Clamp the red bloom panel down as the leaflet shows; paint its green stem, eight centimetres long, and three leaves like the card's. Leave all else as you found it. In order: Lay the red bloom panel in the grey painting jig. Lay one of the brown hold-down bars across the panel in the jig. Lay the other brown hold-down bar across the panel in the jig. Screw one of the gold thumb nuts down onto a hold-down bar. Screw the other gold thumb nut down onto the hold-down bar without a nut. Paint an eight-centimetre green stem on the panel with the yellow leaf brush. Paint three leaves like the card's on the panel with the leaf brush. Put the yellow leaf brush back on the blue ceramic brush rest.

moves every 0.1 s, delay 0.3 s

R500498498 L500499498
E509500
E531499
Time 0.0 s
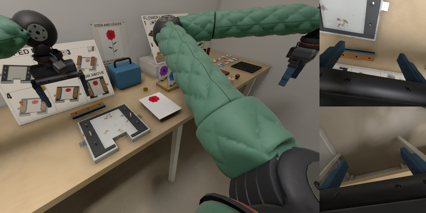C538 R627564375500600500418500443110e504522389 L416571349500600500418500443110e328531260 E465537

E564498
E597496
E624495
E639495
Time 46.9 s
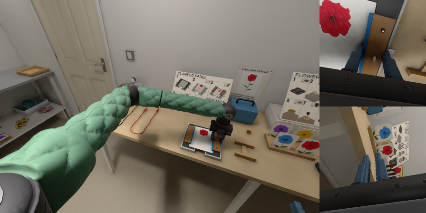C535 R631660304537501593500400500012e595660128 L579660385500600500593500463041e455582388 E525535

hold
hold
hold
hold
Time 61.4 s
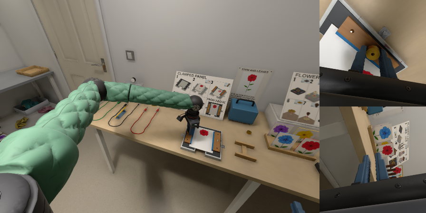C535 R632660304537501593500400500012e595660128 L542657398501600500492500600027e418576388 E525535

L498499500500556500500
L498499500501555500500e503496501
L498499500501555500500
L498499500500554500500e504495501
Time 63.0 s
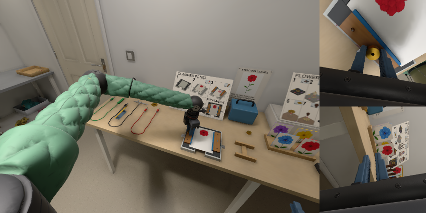C535 R632661304537501593500400500012e595660128 L541657398500600500524500403027e420567389 E525535

L499499499500445500500
L499498499500446500500e502505500
L499498499500446500500
L499499499500444500500
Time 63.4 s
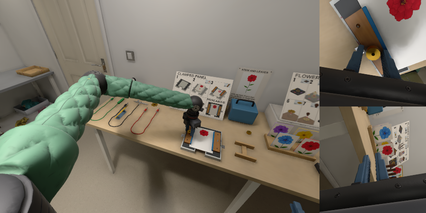C535 R632661304537501593500400500012e595660128 L541657399500600500554500416036e420568389 E525535

L499499499500445500500e503506500
L499499500500445500500
L499498500500444500500
L499499499500445500500e501509499
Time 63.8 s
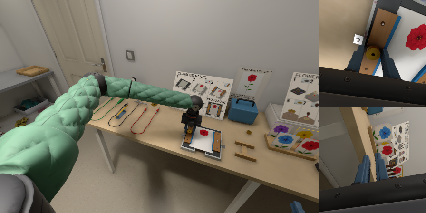C535 R632660304537501593500400500012e595660128 L541657398500600500595500470036e419570389 E525535

L499498499500446500500
L499499499500444500500e504506500
L499500499500445500500
L500498500500445500500
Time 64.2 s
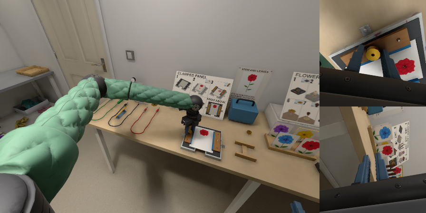C535 R632660304537501593500400500012e595660128 L541657398500600500582500557036e419572388 E525535

L499498500500445500500e502508499
L499499500500446500500
L499499499500446500500e502509499
L499499499500445500500
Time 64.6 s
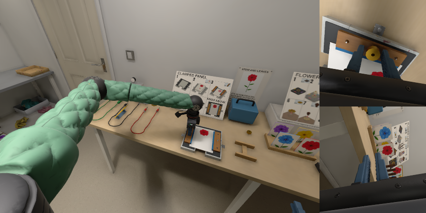C535 R632660304537501593500400500012e596660128 L542656398500600500514500599036e418575388 E525535

L499498499500446500500e501508499
L498499499500445500500
L499499500500445500500e501508499
L499499500500445500500
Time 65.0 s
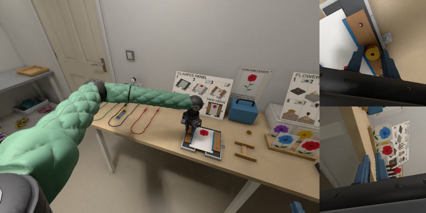C535 R632660304537501593500400500012e595660128 L542657398500600500447500585036e418578388 E525535

L499499499500445500500e503508499
L499499499500445499500
L499499499500444499500
L499499499500445500500e501511498
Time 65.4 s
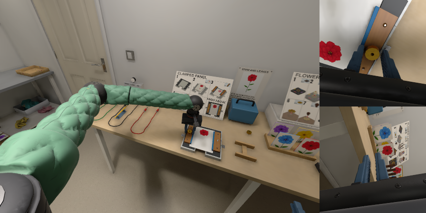C535 R632660304537501593500400500012e596660128 L541657398500600500400500509036e418581387 E525535

L499498500500445500500
L499498500500445500500e504508499
L499499499500464500480
L500499499501509500500
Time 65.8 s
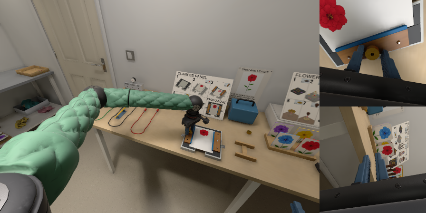C535 R632660304537501593500400500012e595660128 L541657398500600500425500434036e417585386 E525535

L499499499501542500500
L499499499500555500500e503493502
L499499499500556500500
L499499499500555500500e505490503
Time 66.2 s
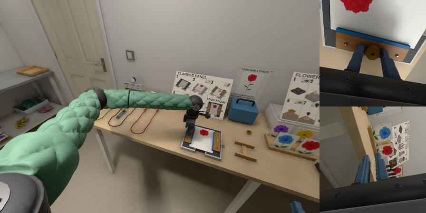C535 R632660304537501593500400500012e596660128 L541657398500600500465500406035e417587386 E525535

L499499499500555500500
L499499499500556500500
L499499499500555500500e504493502
L498499499500555500500
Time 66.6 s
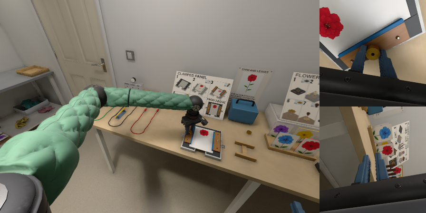C535 R632660304537501593500400500012e595660128 L541657398500600500409500458027e417583387 E525535

L498499499500555500500
L498499499500556500500e504492502
L498499499500555500500
L498499499500555500500
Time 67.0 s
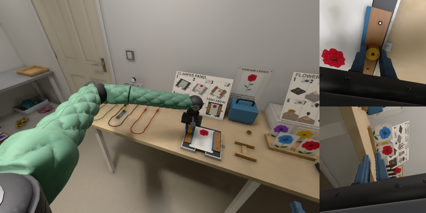C535 R632660304537501593500400500012e595660128 L542657398500600500412500547027e418579387 E525535

L498499499500556500500e506494502
L498499499500555500500
L498499499501556500500
L498499500501556500500e504495501
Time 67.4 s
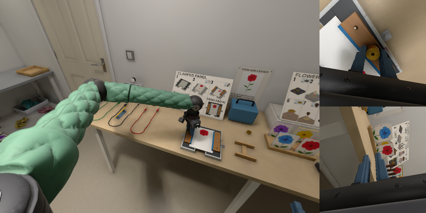C535 R632660304537501593500400500012e595660128 L542657398500600500474500597027e418576388 E525535

L498499500500555500500
L498499500500554500500
L498499500501555500500e506493502
L498499500501556500500
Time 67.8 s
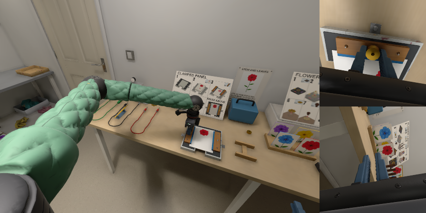C535 R632660304537501593500400500012e595660128 L542657398500600500553500585027e418573388 E525535

L498499500501555500500
L498499500500555500500e505495501
L498499500500554500500
L499499500501556500500
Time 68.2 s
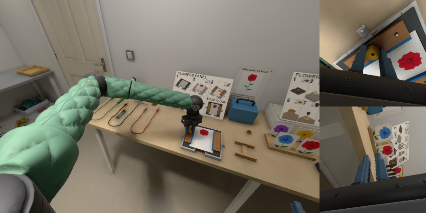C535 R632660304537501593500400500012e596660128 L542657398500600500595500530027e419570389 E525535

L499499500501556500500e505498501
L499499500500556500500
L499499500500554500500e505497501
L499499500500538500500
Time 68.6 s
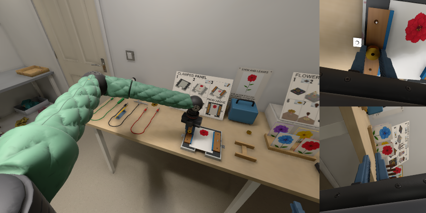C535 R632661304537501593500400500012e595660128 L541657398500600500588500452027e420569389 E525535

L499499500500516500500
hold
hold
L499499500500477500510
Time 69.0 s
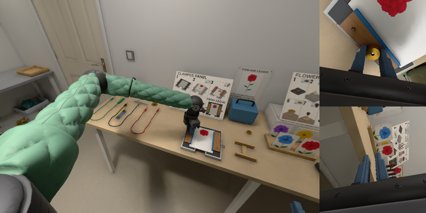C535 R632660304537501593500400500012e595660128 L541657398500600500528500404027e420566389 E525535

L499499500500454500509e502504500
L499499500500445500500
L499499499500443500500
L499499499500443500500e502506500
